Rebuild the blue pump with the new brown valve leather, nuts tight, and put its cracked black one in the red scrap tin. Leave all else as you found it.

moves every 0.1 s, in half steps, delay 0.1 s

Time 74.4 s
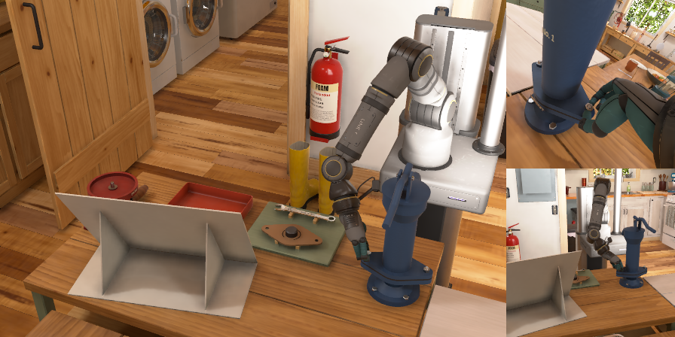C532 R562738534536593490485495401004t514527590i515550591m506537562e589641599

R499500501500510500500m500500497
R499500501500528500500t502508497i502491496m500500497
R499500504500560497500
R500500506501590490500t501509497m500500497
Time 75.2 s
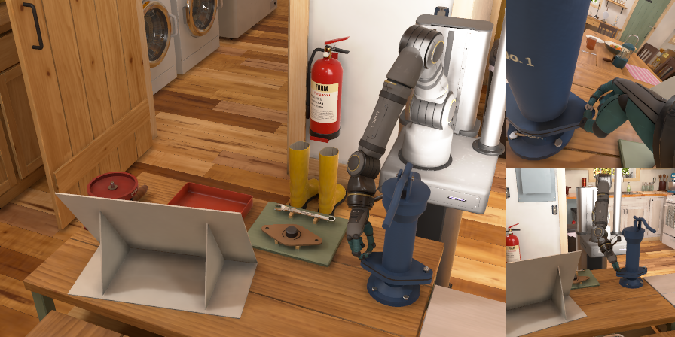C532 R562738534531588464425500434002t514528590i517548591m506537555e597635603

R501502504491564483500m500501498
hold
R499500501499514496500
R499500501499506499500
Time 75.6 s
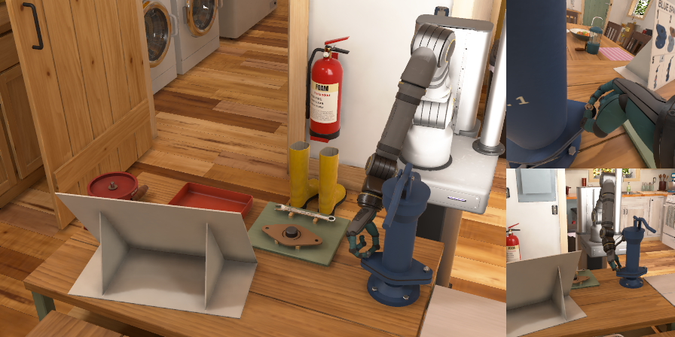C532 R562738534526584453410504457002t514528590i517548591m506538553e602635602

R499500501499504499500
hold
R499500501501498501500
R497500500504474507500
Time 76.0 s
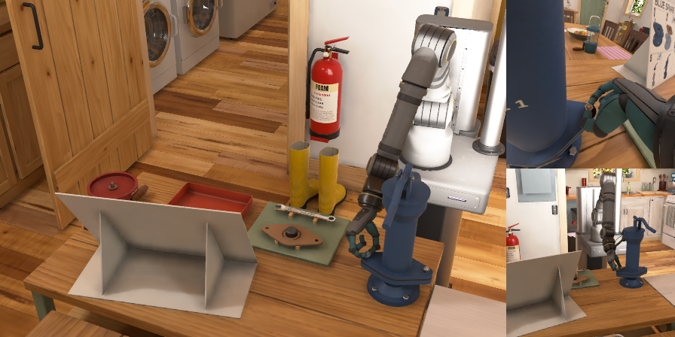C532 R562738534526584452409505459003t514528590i517548591m506538553e602635602

R497500500512438517500e461504512
R497500497513406527500t503509496
R497500497513386532500
R499500496507376530500
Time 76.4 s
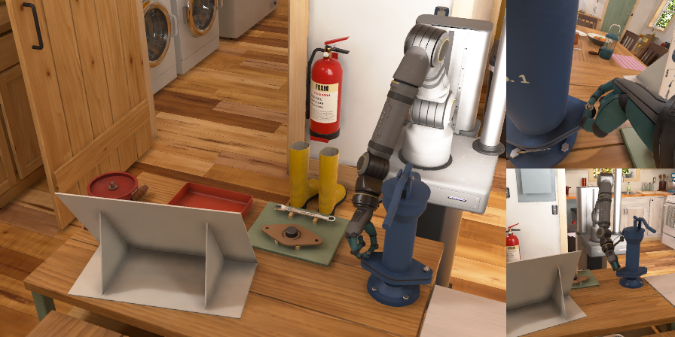C532 R562739534531588465425500434003t515528590i517548591m506538553e598635603

R499500496503372520500
R500500497500370511500
R499502499499370504500
R500502500494370497500
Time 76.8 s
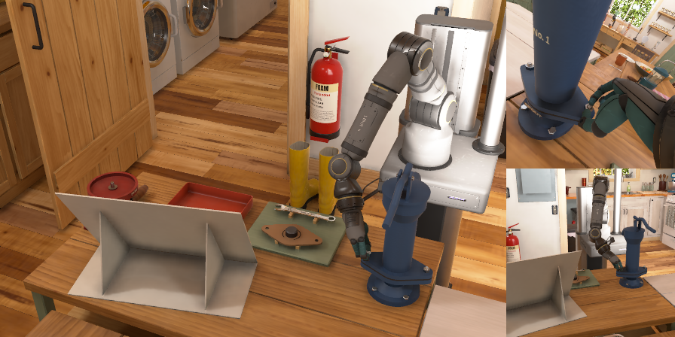C532 R562738533535593488482494402003t516528590i517548591m506538553e589640601

R500502500490370485500
R501502499491374475500
R501502499495382468500
R503502500497398469500
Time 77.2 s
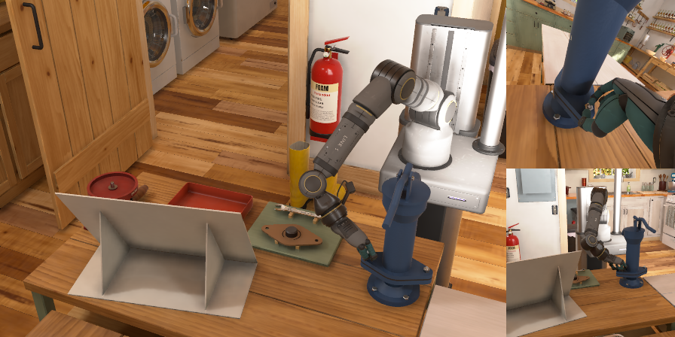C532 R562738533542590510546488412003t516528590i517548591m506538553e579654593

R501502501500430477500
R501502504500460486500
R500498503501480493500
R500494503501490496500
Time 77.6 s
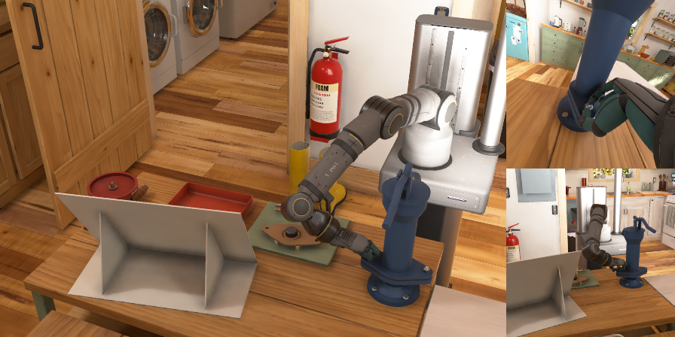C532 R563738534545585527573481435002t517529589i517549591m506538553e572674587

R501490501500494497500
R500484500
R500482500
R500482500
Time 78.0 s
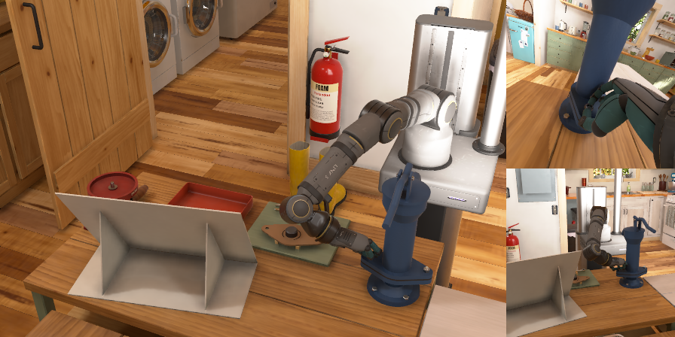C532 R563737534546584529575481437002t516529590i517549591m506538553e572676586

hold
R500492500
hold
hold
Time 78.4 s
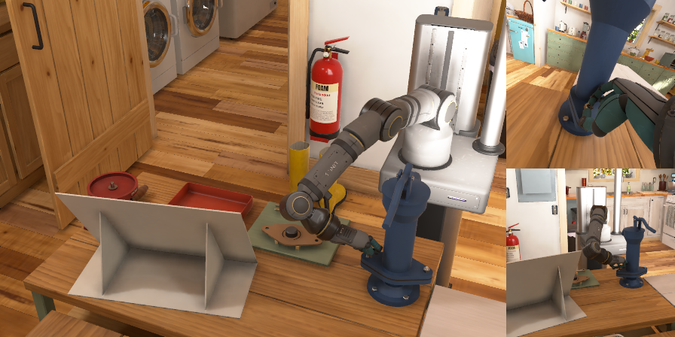C532 R563735534546584529575480437002t516529590i517549591m506538553e572675586

hold
hold
hold
hold
R500498500
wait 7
R493496530499510501500
R491498561497522503500
R494516595497542506500
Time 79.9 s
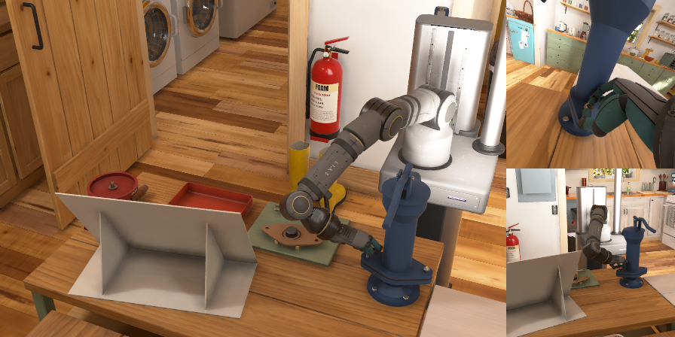C532 R562735535546584527574480436002t516529590i517549591m506538553e572671588

R504544607499560507500
R518576596503570508500
R528596572506570508500
R529600542506556508500
